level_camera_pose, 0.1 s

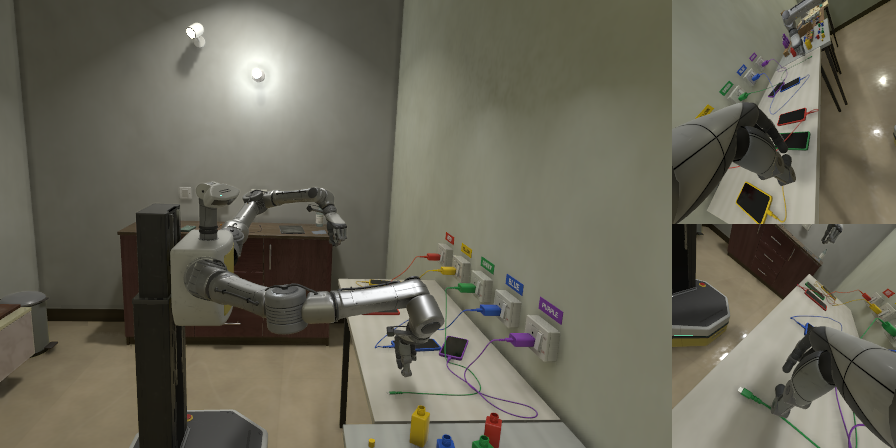R 210 636 1158, 0 100 -2, -11 2 99, 10, tips 17 32 122, 18 70 124, 7 47 80, -11 43 71. L 17 487 1971, 5 100 -7, -58 9 81, 0, tips 18 -41 122, 19 -61 124, 7 -47 80, -11 -44 72. Base. Camera 690, 1 19 98, 100 -4 0
R553659539500600498489502599010t500500500i500500500m500500500r500500500 L504622743505600493442509581000t500500500i500500500m500500500r500500500 B500500500

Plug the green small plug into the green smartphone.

R550660534500600498490502599000t501512496i502488495m500500498r500501498 Lt501500500i500500499m500500501
